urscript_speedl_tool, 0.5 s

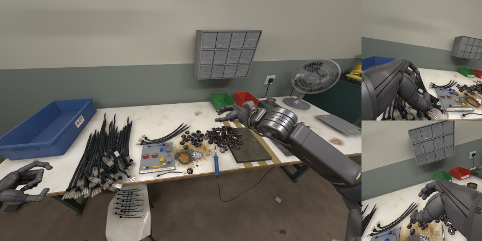R 157 291 404, -76 56 34, 38 -6 92, 39, tips 13 14 104, 20 65 105, 5 66 105, -8 34 56, -17 33 50. L -372 344 172, 69 52 51, 38 33 -86, 32, tips 13 -9 92, 12 -70 93, 5 -36 62, -8 -34 56, -18 -33 50. Base. Head -8 38. Camera 588, 0 61 79, 100 0 0

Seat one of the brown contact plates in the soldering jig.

speedl(in_tool([0.000, 0.000, 0.000, 0.00, 0.00, 0.00]), a=5) # right
rq_move(130) # right
set_thumb([0.000, 0.000, 0.000]) # right
set_index([0.000, 0.000, 0.000]) # right
set_middle([0.000, 0.000, 0.000]) # right
set_ring([0.000, 0.000, 0.000]) # right
set_little([0.000, 0.000, 0.000]) # right
speedl(in_tool([-0.007, -0.053, 0.160, -0.15, 0.14, -0.13]), a=5) # left
rq_move(153) # left
set_thumb([0.000, 0.000, 0.000]) # left
set_index([0.000, 0.000, 0.000]) # left
set_middle([0.000, 0.000, 0.000]) # left
set_ring([0.000, 0.000, 0.000]) # left
set_little([0.000, 0.000, 0.000]) # left
set_base([0.000, 0.000, 0.000])
set_head([0.00, 0.00])
